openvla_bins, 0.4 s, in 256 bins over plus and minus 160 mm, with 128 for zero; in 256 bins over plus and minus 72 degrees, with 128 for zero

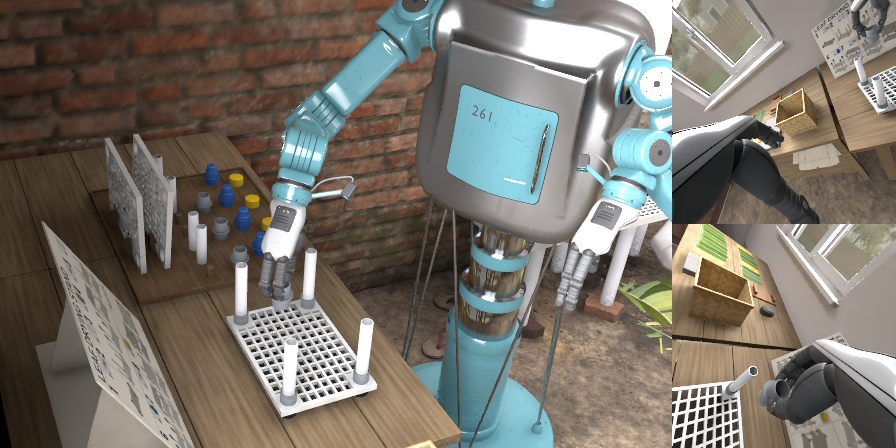R -88 101 1352, -7 84 54, -34 49 -80, 22, tips 15 29 124, 21 67 125, 4 65 125. L 377 91 1280, -7 85 53, 58 -40 71, 96, tips 15 12 123, 21 -106 124, 4 -106 125. Base. Camera 1037, 7 -85 -53

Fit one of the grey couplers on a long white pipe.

140 164 107 128 122 125 19 128 128 128 128 128 128 128 128 128 128 128 128 128 128 128 255 128 128 128 128 128 128 128 128 128 128 128 128
